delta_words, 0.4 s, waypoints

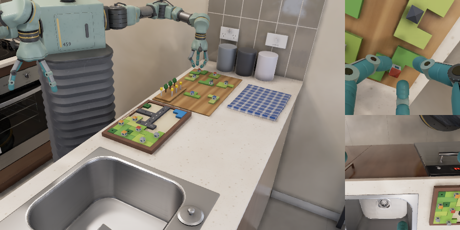R -445 461 999, 0 100 0, 87 0 50, 142, tips 0 -82 147, 71 41 147, -71 41 147. L 173 628 1694, -1 100 -1, -89 -1 -46, 32, tips 0 24 146, 21 -12 147, -21 -12 147. Base. Camera 694, 2 49 87, 100 -5 0

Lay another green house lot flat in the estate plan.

R left 1 L right 14 down 13 away 26 ccw 4 open 1t500500500i500500500m500500500 B500500500
